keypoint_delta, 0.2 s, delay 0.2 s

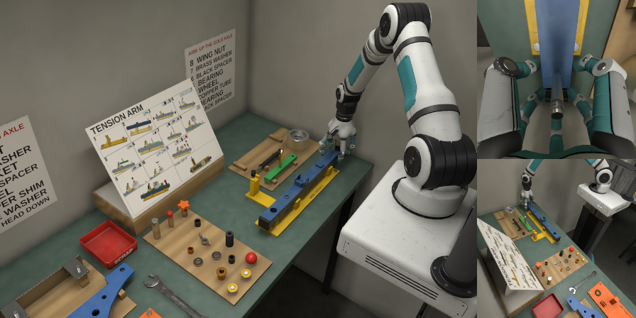R 397 903 1232, 2 100 4, 4 -4 100, 51, tips 0 -55 147, 53 -17 146, 16 20 151, -12 16 147, -24 -9 151. Base. Camera 953, 1 61 79, 100 -2 0

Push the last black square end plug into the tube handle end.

R496500495501499516500500486t500500500i501500500m492493496r500500500l508505497 B500500500
